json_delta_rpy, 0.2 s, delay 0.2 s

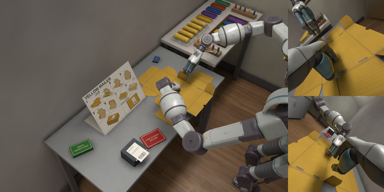R 698 -217 129, 19 30 -93, 15 93 33, 25, tips 22 35 153, 30 80 155, 6 81 154. L 727 -37 23, 8 -4 -100, 16 99 -2, 42, tips 22 -27 152, 30 -90 154, 6 -90 154. Base. Camera 242 1213 1528, 33 -57 -75, -87 -50 0

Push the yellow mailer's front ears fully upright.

{"right": {"position": {"x": -58.2, "y": -9.2, "z": -4.7}, "grip": 0.23}, "left": {"grip": 0.22, "thumb": {"thumb_x": -0.3, "thumb_y": -1.8, "thumb_z": 0.0}, "index": {"index_x": -0.2, "index_y": 1.2, "index_z": 0.0}}}
